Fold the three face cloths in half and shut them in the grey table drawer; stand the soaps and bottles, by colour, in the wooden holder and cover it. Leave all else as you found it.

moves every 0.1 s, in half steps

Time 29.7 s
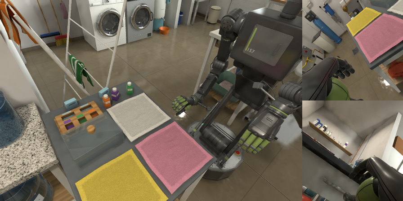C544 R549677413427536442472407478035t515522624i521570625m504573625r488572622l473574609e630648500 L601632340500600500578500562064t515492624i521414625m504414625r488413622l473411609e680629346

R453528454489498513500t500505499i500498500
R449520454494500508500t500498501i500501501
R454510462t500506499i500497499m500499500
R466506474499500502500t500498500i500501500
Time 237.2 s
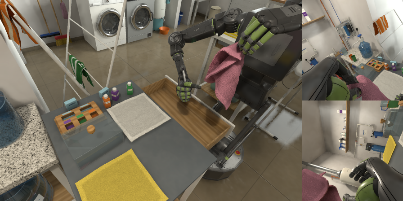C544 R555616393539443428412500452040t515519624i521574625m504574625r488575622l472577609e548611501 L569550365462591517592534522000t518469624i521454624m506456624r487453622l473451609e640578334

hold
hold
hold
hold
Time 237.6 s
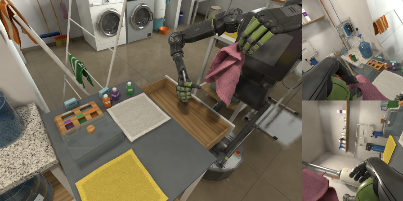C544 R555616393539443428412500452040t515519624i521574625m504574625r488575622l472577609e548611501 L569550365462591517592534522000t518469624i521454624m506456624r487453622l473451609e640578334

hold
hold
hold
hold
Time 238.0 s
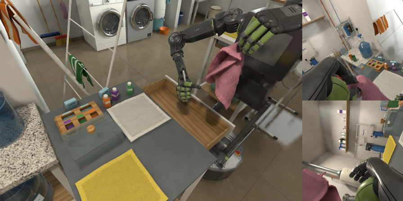C544 R555616393539443428412500452040t515519624i521574625m504574625r488575622l472577609e548611501 L569550365462591517592534522000t518469624i521454624m506456624r487453622l473451609e640578334

hold
hold
hold
hold
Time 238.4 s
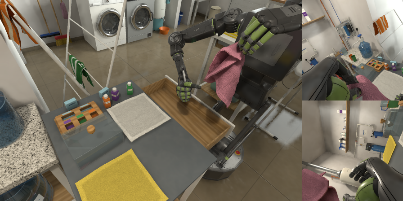C544 R555616393539443428412500452040t515519624i521574625m504574625r488575622l472577609e548611501 L569550365462591517592534522000t518469624i521454624m506456624r487453622l473451609e640578334

hold
hold
hold
hold
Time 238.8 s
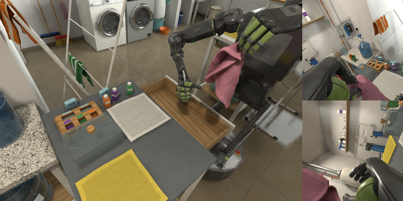C544 R555616393539443428412500452040t515519624i521574625m504574625r488575622l472577609e548611501 L569550365462591517592534522000t518469624i521454624m506456624r487453622l473451609e640578334

hold
hold
hold
hold
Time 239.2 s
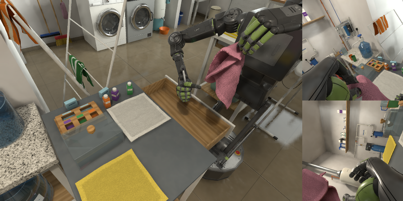C544 R555616393539443428412500452040t515519624i521574625m504574625r488575622l472577609e548611501 L569550365462591517592534522000t518469624i521454624m506456624r487453622l473451609e640578334

hold
hold
hold
hold
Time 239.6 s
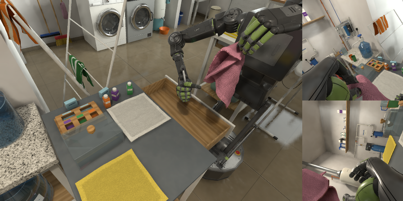C544 R555616393539443428412500452040t515519624i521574625m504574625r488575622l472577609e548611501 L569550365462591517592534522000t518469624i521454624m506456624r487453622l473451609e640578334

hold
hold
hold
hold
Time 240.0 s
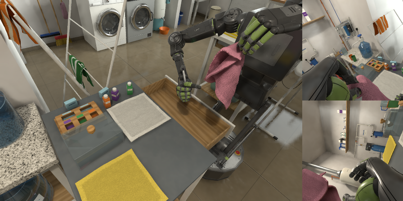C544 R555616393539443428412500452040t515519624i521574625m504574625r488575622l472577609e548611501 L569550365462591517592534522000t518469624i521454624m506456624r487453622l473451609e640578334

hold
hold
hold
hold
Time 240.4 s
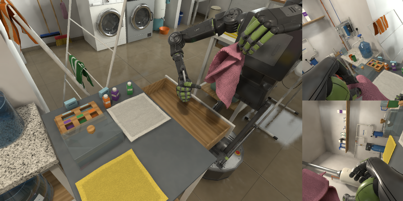C544 R555616393539443428412500452040t515519624i521574625m504574625r488575622l472577609e548611501 L569550365462591517592534522000t518469624i521454624m506456624r487453622l473451609e640578334

hold
hold
hold
R500494500503496499500t500503500i500497500m500497500r500496500l500495500
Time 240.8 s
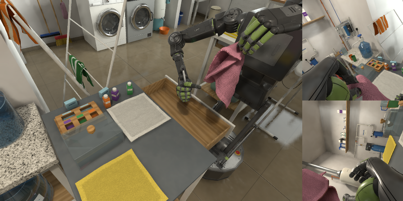C544 R555616393539443428412500452040t515519624i521574625m504574625r488575622l472577609e548611501 L569550365462591517592534522000t518469624i521454624m506456624r487453622l473451609e640578334

R496488498506490496500t500505500i500498500m500499500r500495500
R493482496511484492500t501516497i500492499m500496499
R491480496513482491500t500505500i500497500m500499500
R491478496514480489500t501516496i500490498m500494499
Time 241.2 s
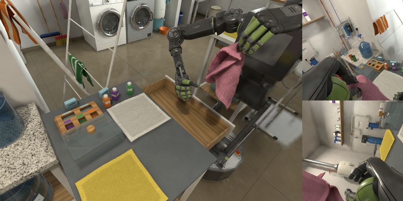C544 R553613392545446429419509442025t515530623i521568625m504571625r488570622l472572609e546605504 L569550365462591517592534522000t518469624i521454624m506456624r487453622l473451609e640578334

R493476496514480489500t500499501i500499500m500499500
R494476495514480489500t500494501i500502500m500499500
R494476495514480489500m500501501
R493476496514478489500i500503501
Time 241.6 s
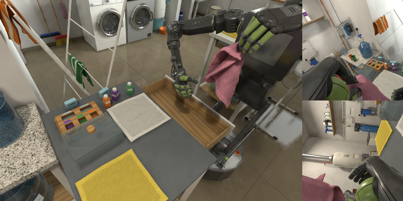C544 R551608391551449431430523432028t515526624i521569625m504570625r488570622l472572609e543597506 L569550365462591517592534522000t518469624i521454624m506456624r487453622l473451609e640579334

R497476496514478489500
R497474496513480491500
R497476496513480491500
R497476496516478490500
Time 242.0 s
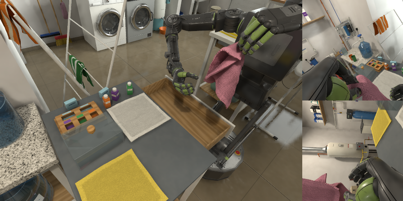C544 R551604390557452434442534426030t515525624i521569626m504570625r488570622l472572609e541588507 L569550365462591517592534522000t518469624i521454624m506456624r487453622l473451609e640579334

R500474496514480489500
R508476488510488494500
R519476480
R532474471
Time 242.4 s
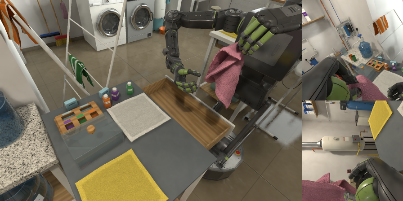C544 R552599388561454436451542423030t515525624i521569626m504570625r488570622l472572609e539582506 L569550365462591517592534522000t518469624i521454624m506456624r487453622l473451609e640578334

R540474464e494504472
R540474464e495506470
R534474468
R526480475
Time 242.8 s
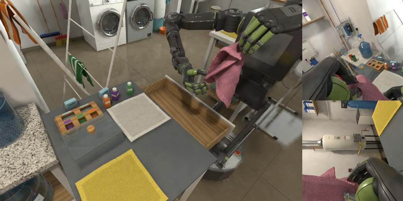C544 R560593379561454436451542423030t515525624i521569626m504570625r488570622l472572609e538584501 L569550365462591517592534522000t518469624i521454624m506456624r487453622l473451609e640578334

R521486484 L504498502
R513490493
hold
hold
hold
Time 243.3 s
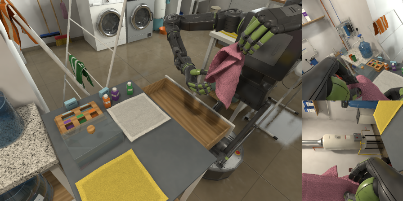C544 R562592378561454436451542423030t515525624i521569626m504570625r488570622l472572609e538585499 L569550365462591517592534522000t518469624i521454624m506456624r487453622l473451609e640578334

Rt500504501i500494500m500495500r500494500l500495500
hold
Rt500504500i500494500m500495500r500494499l500495500
Rt500506500i500494500m500494500r500494499l500495500
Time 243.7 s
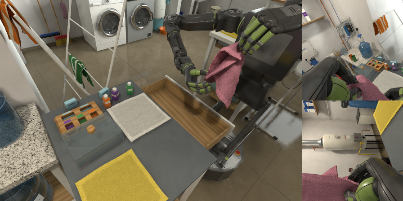C544 R562592378561454436451542423022t515528625i521564626m504566625r488565622l472568609e538585499 L569550365462591517592534522000t518469624i521454624m506456624r487453622l473451609e640578334

Ri500494500m500495500r500494500l500495500
Rt500504500i500494500m500494500l500496500
Rt500505500i500494500m500494500r500495500l500496500
Rt500505500i500494500m500494500r500495500l500496500
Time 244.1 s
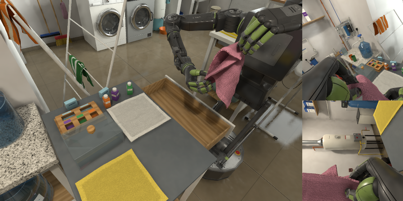C544 R562592378561454436451542423010t515533625i521557626m504558626r488558622l472562609e538585499 L569550365462591517592534522000t518469624i521454624m506456624r487453622l473451609e640578334

Rt500505500i500493500m500494500r500495500l500496500
Rt500506500i500493499m500494500r500495500l500496500
Rt499506499i500493498m500494499r500495500l500496500
Rt500508499m500494499r500494500l501495500
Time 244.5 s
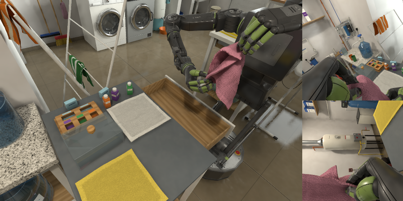C544 R562592378561454436451542423001t515536626i522553626m504552626r488552622l472557609e538585499 L569550365462591517592534522000t518469624i521454624m506456624r487453622l473451609e640578334

Rt500511497i499493498m500497499r500495500l501492500
Rt503525491i498486495m501494497
Rt505537481i497478490m501491494
Rt506541477i497476488m501489493
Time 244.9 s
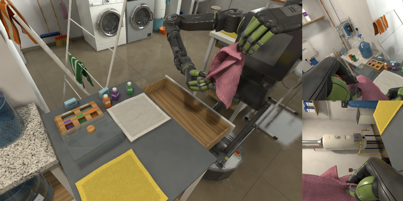C544 R562592378561454436451542423000t515538625i522552626m504550626r488547622l473550609e538585499 L569550365462591517592534522000t518469624i521454624m506456624r487453622l473451609e640578334

Rm501489494
Rt506539479m502490495
hold
hold
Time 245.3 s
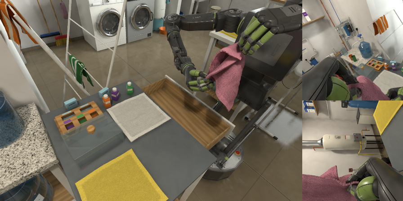C544 R562592378561454436451542423000t514541624i522552626m503550625r488547622l473549609e538585499 L569550365462591517592534522000t518469624i521454624m506456624r487453622l473451609e640578334

hold
hold
hold
hold
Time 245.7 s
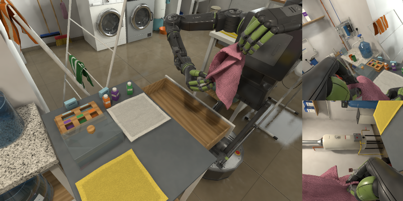C544 R562592378561454436451542423000t514541624i522552626m503550625r488547622l473549609e538585499 L569550365462591517592534522000t518469624i521454624m506456624r487453622l473451609e640578334

hold
hold
R504498500
hold
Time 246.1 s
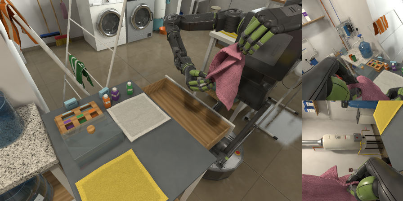C544 R562592378561454436451542423000t514541624i522552626m503550625r488547622l473549609e538585499 L569550365462591517592534522000t518469624i521454624m506456624r487453622l473451609e640578334

hold
hold
hold
hold
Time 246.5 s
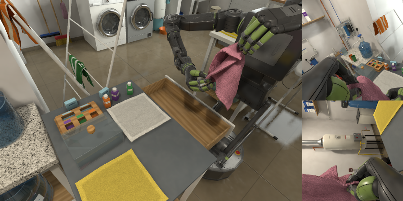C544 R562592378561454436451542423000t514541624i522552626m503550625r488547622l473549609e538585499 L569550365462591517592534522000t518469624i521454624m506456624r487453622l473451609e640578334

hold
hold
hold
R499498502502498505500 L505502498500498500500
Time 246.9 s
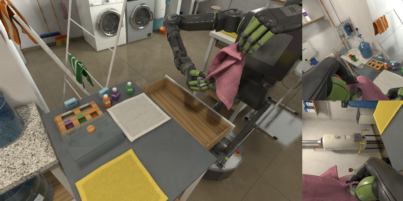C544 R562592378561454436451542423000t514541624i522552626m503550625r488547622l473549609e538585499 L569550365462591517592534522000t518469624i521454624m506456624r487453622l473451609e640578334

R496496503503498513500 L508510493501496498500
R495494506505498521500 L510518489500494496500
R494496508508498524500 L513522487500492496500
R491494509507496526500 L513524487500492496500e525506486
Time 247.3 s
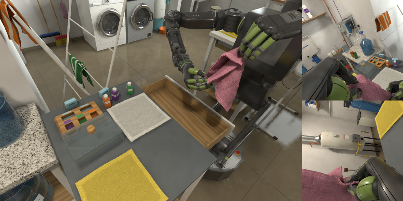C544 R561592379568465435447538424000t514541624i522552626m503550625r488547622l473549609e538580500 L571554363464592516591531526000t518469624i521454624m506456624r487453622l473451609e642581333

R492494507509496527500 L513524487500492496500e535500479
R493492505509496527500 L513524487500492496500
R495494506509496527500 L513526487501492494500
R492494507509498527500 L513530488501492494500
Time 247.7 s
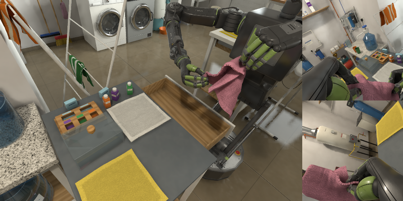C544 R559592380575484436443532425000t514541624i522552626m503550625r488547622l473549609e538570501 L573560360467593514591528531000t517469624i521454624m506456624r487453622l473451609e648582330

R492494507509498527500 L512530490499492493500
R495494506509496527500 L512530490500492496500
R496494507509498527500 L512528490500492496500
R496494507512498526500 L512530490500492496500
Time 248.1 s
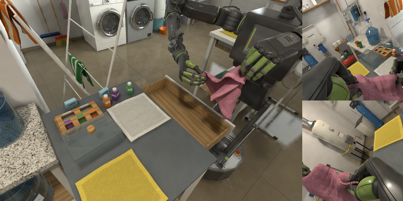C544 R557592382577503436438525426000t514541624i522552626m503550625r488547622l473549609e538560501 L575567357470595512590524537000t517469624i521454624m506456624r487453622l473451609e651585329

R496494507512500526500 L512532490501492494500
R496496504512500526500 L512534490503492495500
R495498506514500525500 L511536492502492496500
R495498506514500525500 L509534491502492496500
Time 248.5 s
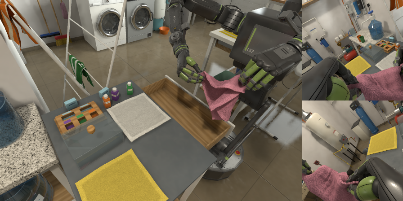C544 R555592383575524438434520428000t514541624i522552626m503550625r488547622l473549609e541549500 L577575355472595511588521543000t517469624i521454624m506456624r487453622l473451609e654590329

R497498505513500524500 L509534491502492496500
R497498505512500526500 L510536494500492496500
R500498504512500526500 L510536494501492494500
R501498503513500527500 L507536495503492495500
